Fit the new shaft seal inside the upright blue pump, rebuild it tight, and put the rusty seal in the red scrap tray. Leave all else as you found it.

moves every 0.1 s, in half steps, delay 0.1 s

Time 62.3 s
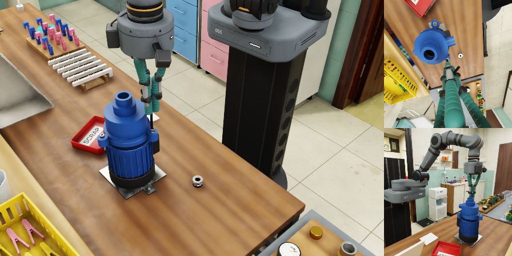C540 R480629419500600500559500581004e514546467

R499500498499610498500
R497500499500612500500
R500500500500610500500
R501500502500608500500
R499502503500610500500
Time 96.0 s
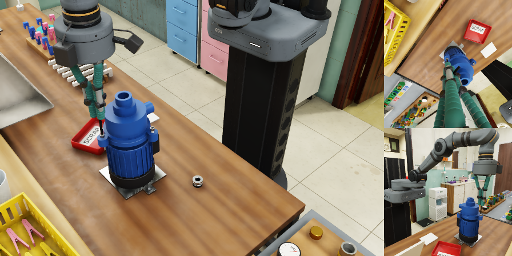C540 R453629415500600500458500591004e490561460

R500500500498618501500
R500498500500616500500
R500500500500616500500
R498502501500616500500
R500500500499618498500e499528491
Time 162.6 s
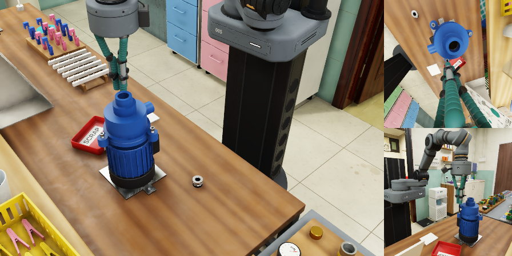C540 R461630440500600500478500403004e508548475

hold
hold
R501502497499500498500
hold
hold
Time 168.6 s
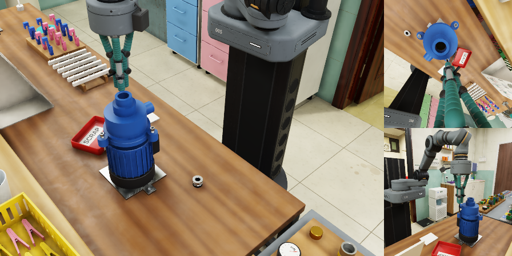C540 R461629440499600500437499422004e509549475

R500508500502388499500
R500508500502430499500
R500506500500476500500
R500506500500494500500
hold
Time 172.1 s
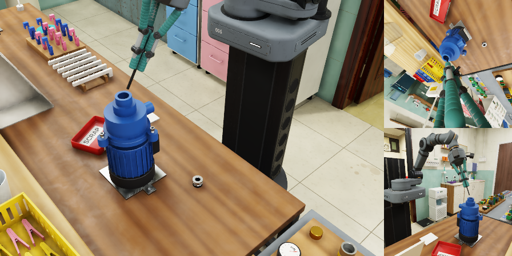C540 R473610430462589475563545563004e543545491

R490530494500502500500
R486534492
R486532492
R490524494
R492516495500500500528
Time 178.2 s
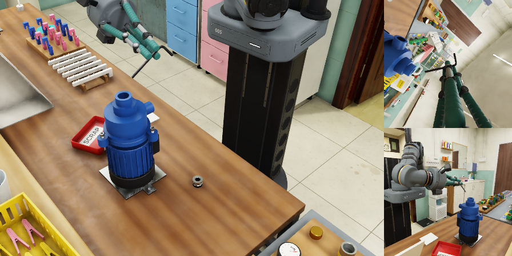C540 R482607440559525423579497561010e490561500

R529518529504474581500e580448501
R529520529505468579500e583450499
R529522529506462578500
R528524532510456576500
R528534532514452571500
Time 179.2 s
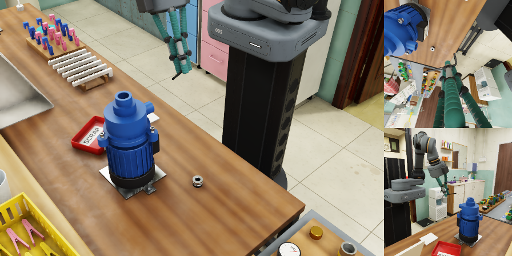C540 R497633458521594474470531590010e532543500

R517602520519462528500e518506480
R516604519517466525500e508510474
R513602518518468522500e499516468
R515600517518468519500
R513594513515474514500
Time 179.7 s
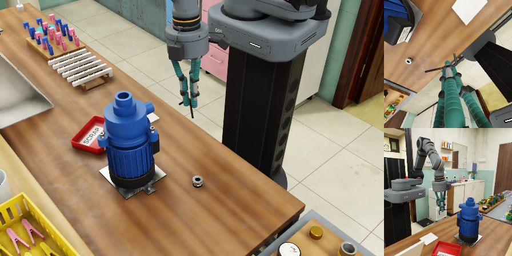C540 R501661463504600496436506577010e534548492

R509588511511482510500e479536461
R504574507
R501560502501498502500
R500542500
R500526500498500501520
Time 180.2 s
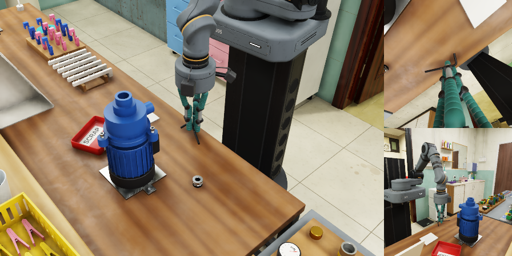C540 R503680464500600501430499571010e528557484

R500516500
hold
hold
hold
hold
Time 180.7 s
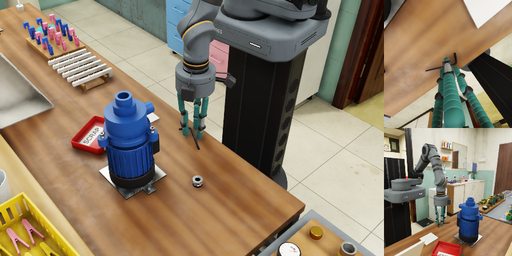C540 R503682464500600500430500571031e527558484

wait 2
R499470498
R498438497500498500524
R492422491502494499500
R483416482502490499500
R474412471500486500500
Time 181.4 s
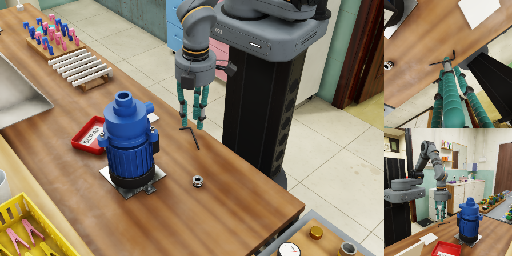C540 R501668463499600500428499569040e532549487

R468406466500484500500
R465404465502484499500
R465404465502482499500
R464406463502480499500e499490494
R463406461499480498500
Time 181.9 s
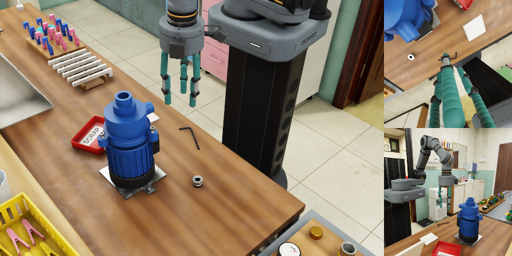C540 R493642454499600501418499557054e534542487

R459412455499478498500
R450420446500476500500
R441436440502470499500
R434448432500466500500
R428464426500464500500
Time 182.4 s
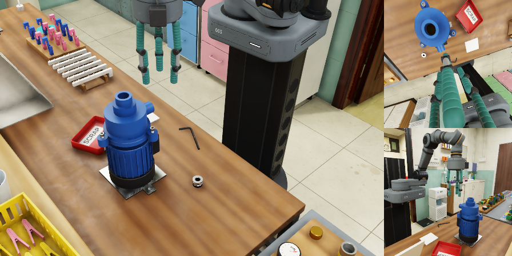C540 R479621440500600501407499536054e521544477

R429482428499464498500
R444516445497472499500
R463544466498482501500
R487546482
R496536493
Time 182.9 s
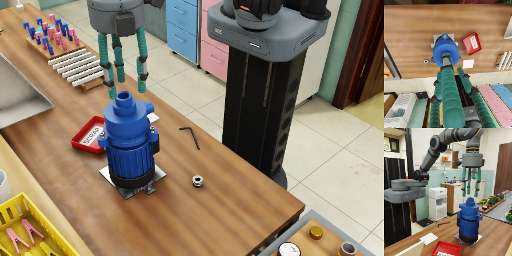C540 R465623426500600502401500512054e506552466

R499520498
hold
hold
R500500500498500501472
hold
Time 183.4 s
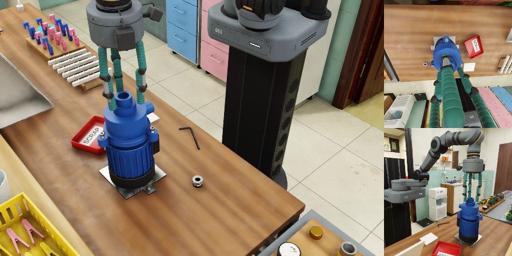C540 R465626425500600501401500512054e507553467

hold
hold
hold
hold
hold
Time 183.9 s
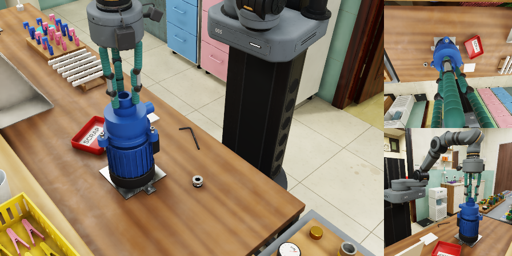C540 R465627425499600500401499512034e507553467

hold
hold
R500496500
R500494500
R500490500
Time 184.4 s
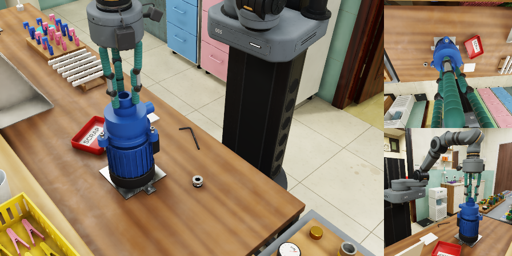C540 R465627425499600500401499512034e507553467

R500486500
R498484501
R501486502
R501490502
R503488501
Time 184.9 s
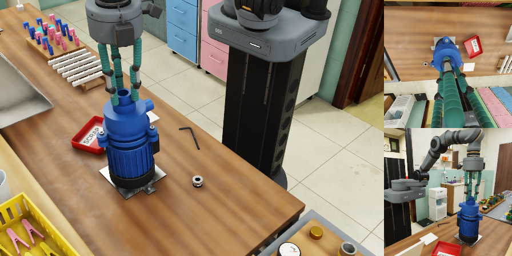C540 R465625425499600500401499512034e507552467

hold
hold
hold
hold
R501466502
R501436502
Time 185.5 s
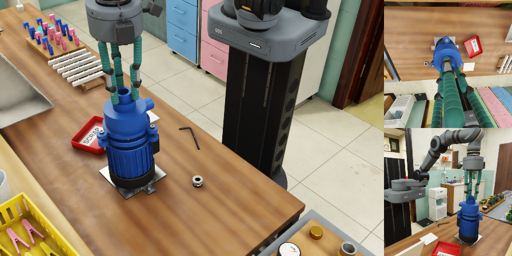C540 R465622425500600501401500512034e507551467

R499422503
R504426500499500498500
R528440493
R556456485e533492497
R587478478
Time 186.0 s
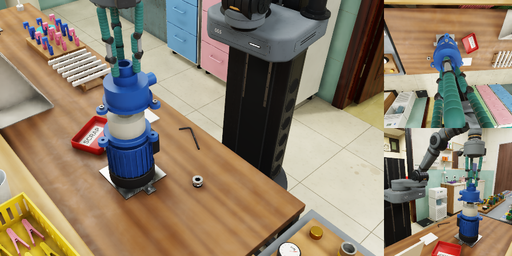C540 R471605423500600500401500512034e507548467

R604498475
R604520475
R597534480
R589552482
R580564483
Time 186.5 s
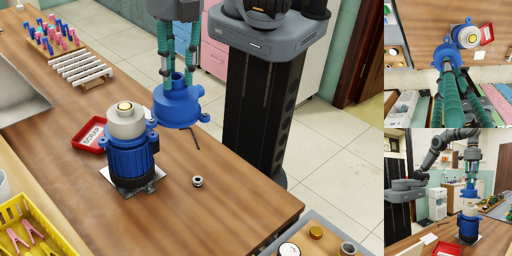C540 R498613417500600500401500512034e528545467

R574572484
R572574485
R572572485
R574572484e546526487
R574572484
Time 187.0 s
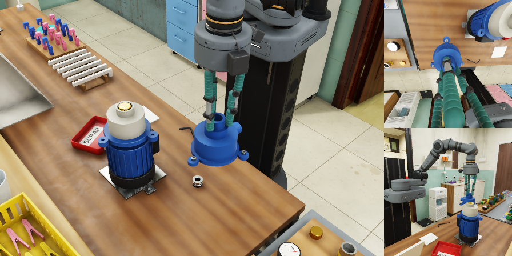C540 R518635412500600500401500512034e542550465

R574572484
R571574483
R564574486
R543566491
R520558498
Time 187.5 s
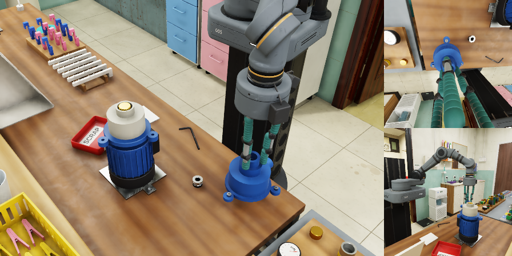C540 R536657408499600501401499511034e551559459

R503542501
R498526501
R498508501
hold
hold
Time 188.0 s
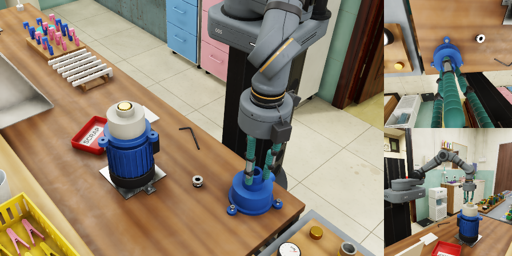C540 R536664407500600500401500511034e551562457

hold
R500494500
hold
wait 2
R501500502500500500520
hold
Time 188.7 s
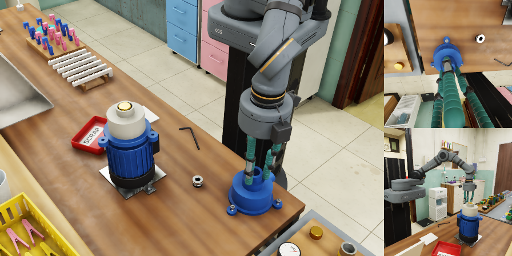C540 R536664407500600500401500511034e551562457

hold
hold
hold
hold
R498500501500500500472
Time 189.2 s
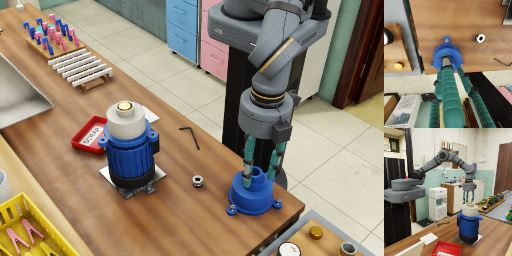C540 R536664408500600501401500511054e551562457

R498480501
R498454501
R486438504500500500507
R467436508
R441442514
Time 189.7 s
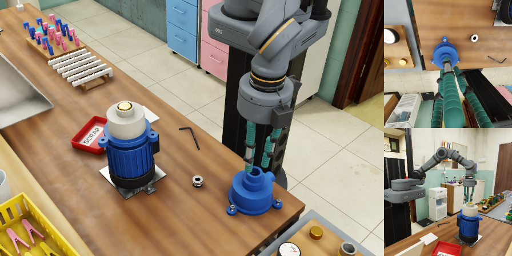C540 R533652408500600500401500511035e549556461

R421450519
R409454524
R407454523
R408454522
R408454522
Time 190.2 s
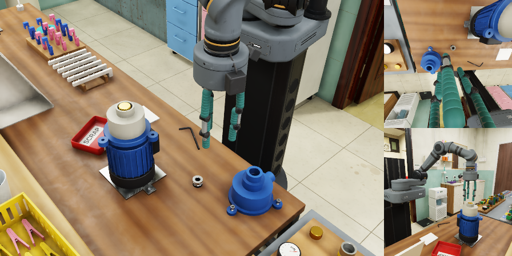C540 R509638414500600500401500511054e536550465

R409454524e450496509
R409454524
R406458526
R402462523
R402468523
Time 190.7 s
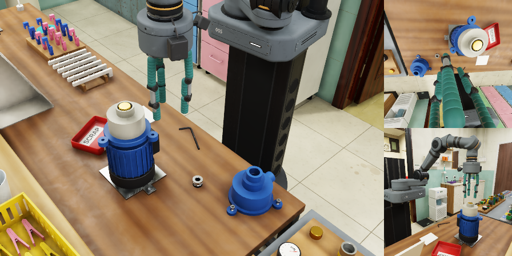C540 R483626421500600500401500511054e519549467

R403478525
R422504518
R449536512
R477548504
R494540501499500503500
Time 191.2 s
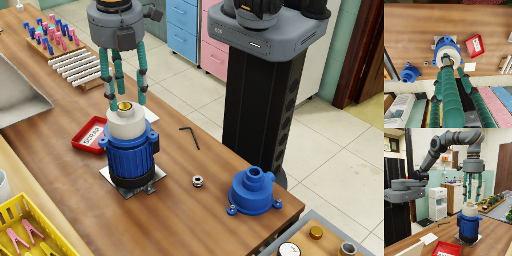C540 R465630425501600501401501511054e506553466

R502524499
hold
hold
R500500500500500500478
hold
hold
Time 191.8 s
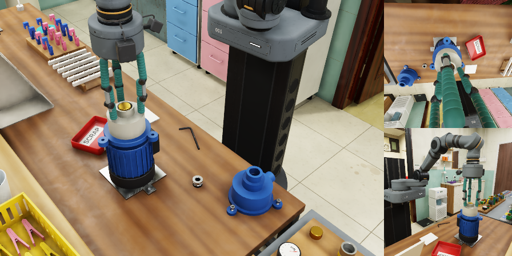C540 R465633425500600500401500511052e507553466

hold
hold
hold
hold
hold
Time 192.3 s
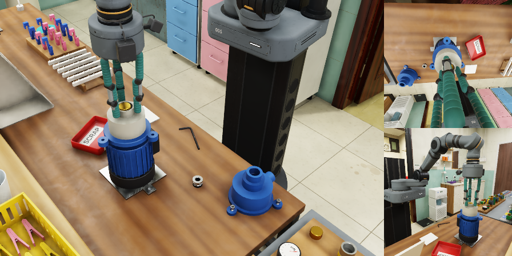C540 R465633425500600500401500511038e507553466

hold
R500498500
R500496500
R500494500
R500494500
R500494500
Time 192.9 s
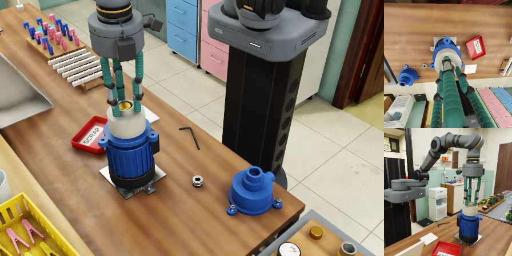C540 R465632425500600500401500511038e507553466

R500494500
hold
hold
R498468501e499498503
R500438500
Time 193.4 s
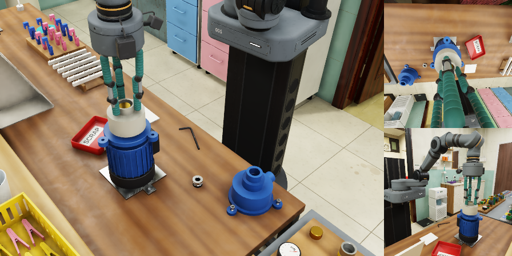C540 R465628425500600500401500511038e507553467

R501426502
R503432505
R510446524
R521462551
R532494577
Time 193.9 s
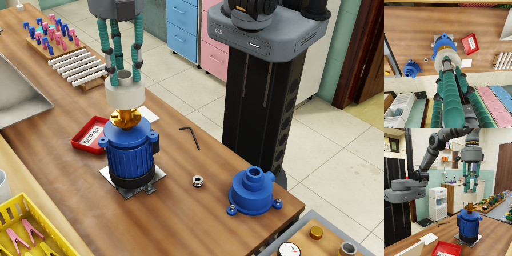C540 R467612431500600500401500511038e509546472

R536526588
R533556583
R528576571
R523586558
R520594549e516512511
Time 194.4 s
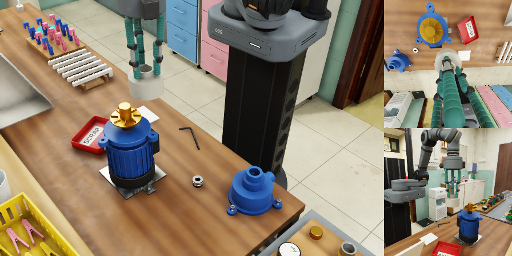C540 R475628451500600500401500511038e522539485

R514600536
R510604524
R506606518
R504604514
R503588510
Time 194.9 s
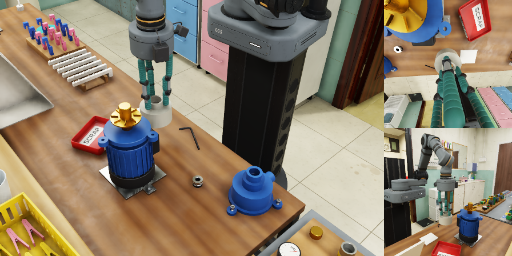C540 R478657458500600500401500511038e518547483

R500570504
R498550501
R500532500
R502514499
hold
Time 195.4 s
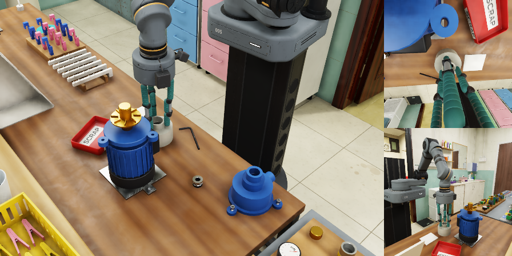C540 R478670459500600500401500511038e513553480

R500500500
R498500501
hold
hold
R500500500500500500516
hold
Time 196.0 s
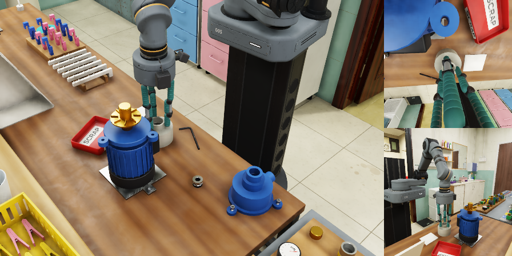C540 R478670459500600500401500511038e513553480

hold
hold
hold
hold
R500484500500502500478
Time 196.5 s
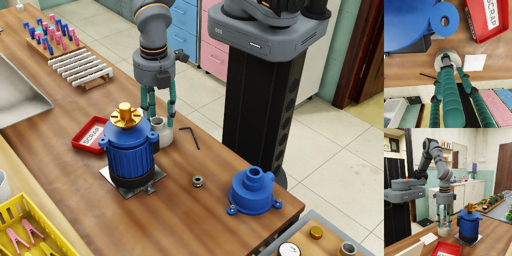C540 R478670459500600500401500511054e513553480

R500454500
R500430496500516500481
R497420488500540500500
R493418481500568500500
R489424474499592498500e518490503
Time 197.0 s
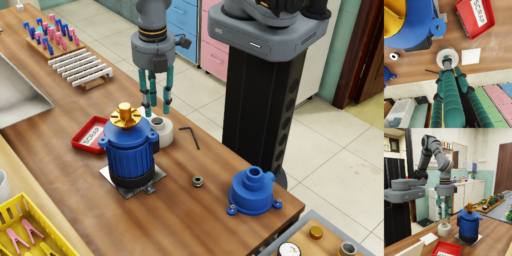C540 R478654457499600500405499532035e519545483

R489434469499606498500
R489446469499610498500
R486454469499610498500
R488458468499610498500
R489460469499610498500
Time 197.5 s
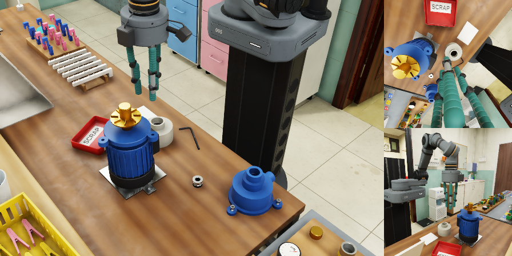C540 R474637449500600500476500597035e520545481

R489462469500610500500
R486464469500608500500
R488466468497608499500
R487470470497610499500e484518481
R489478469500608500500e487524478
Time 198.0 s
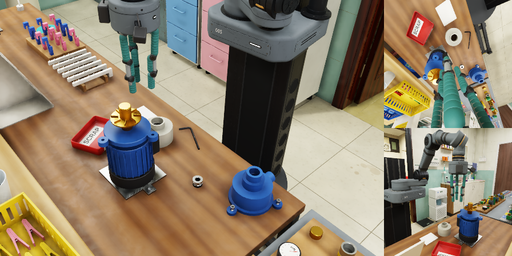C540 R471627441500600500573500569035e517547476

R489484469500608500500
R488488468498608501500
R486490469498608501500
R487490470499610498500
R487490470499610498500
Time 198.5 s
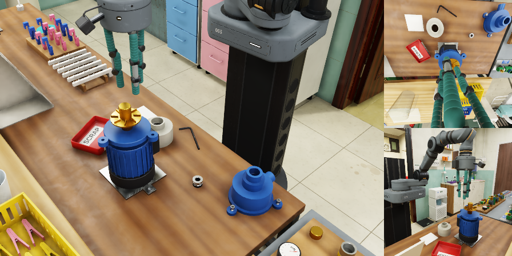C540 R468623432500600501596500472035e511553470

R486492469498610501500
R490508476498592501500e488534479
R494534482500566500500
R496550489500538500500
R497546495498514501500
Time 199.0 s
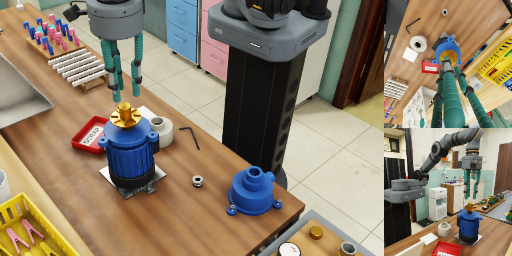C540 R465626426500600501544501410035e508562465

R500530500498502501484
hold
hold
R498500501500500500500
hold
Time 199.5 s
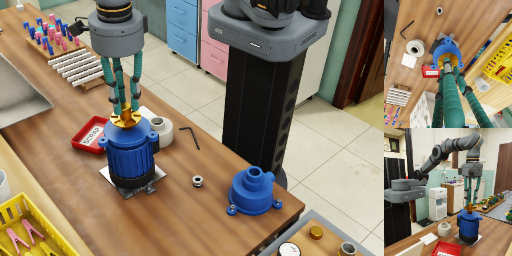C540 R465632425500600500541500409026e508563465

hold
R500498504500500500493
R500498504500500500504
hold
hold
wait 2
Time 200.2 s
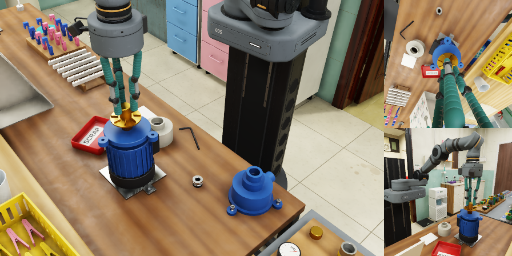C540 R465632425500600500541500409025e508563465

R500498504501450502500
R500498504503402501500
R500496504503384501500
R500496504501382502500
R500496504501384502500
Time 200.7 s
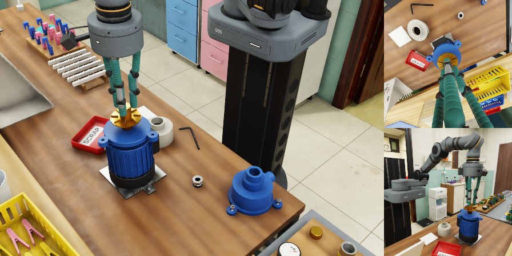C540 R465632425500600500594500466025e508559465

R500496504501382502500
R500496504503382501500
R500496504503384501500e498490501
R500496504501382502500
R500496504500382500500
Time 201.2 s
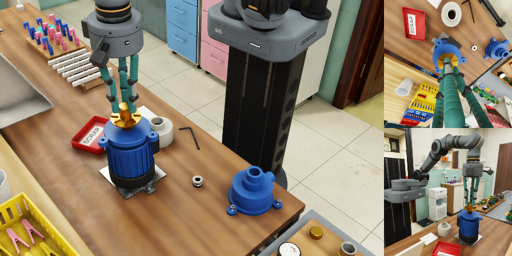C540 R465632425500600500572500569025e508555466

R500498504500382500500
R500498504501382502500
R500496504501382502500
R500496504503382501500
R500496504502384499500
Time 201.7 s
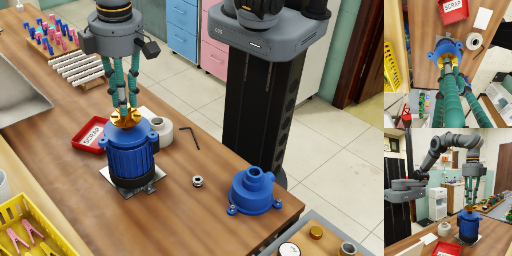C540 R465632425499600500469500595025e506551467

R500496504502384499500e495496503
R500496504503382501500
R500496504503382501500
R500496504502382499500
R500496504502384499500
